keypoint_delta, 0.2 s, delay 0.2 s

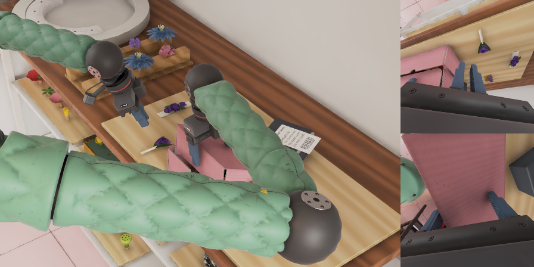R 28 1003 1218, 9 99 7, 81 -12 57, 86. L -145 985 1326, 37 92 13, -7 -11 99, 12. Base. Camera 1945, 0 61 79, 100 0 0

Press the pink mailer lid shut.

R502513501452486468494515496 L518484547432521472418516472 B500500500
